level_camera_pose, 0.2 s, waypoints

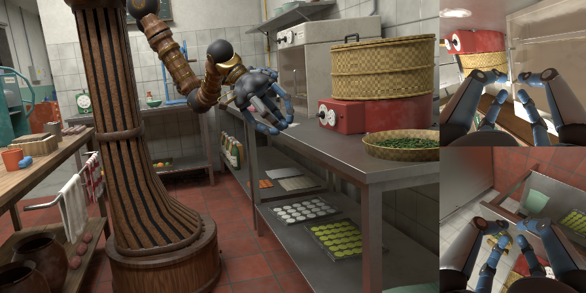R 160 176 989, 55 78 -29, 37 9 93, 30, tips 0 -25 179, 24 0 179, 0 24 179, -24 0 179. L 254 85 1712, 90 14 -42, 24 65 72, 39, tips 0 29 178, 28 0 178, 0 -29 179, -28 0 178. Camera 877, -2 22 98, 99 11 0
R540544497555578471537509593030t500500500i500500500m500500500r500500500 L563521678590514458524565572039t500500500i500500500m500500500r500500500

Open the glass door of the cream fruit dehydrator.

R540546498554581476528509596030 L565523674591517462516569571038m500500499r499500500
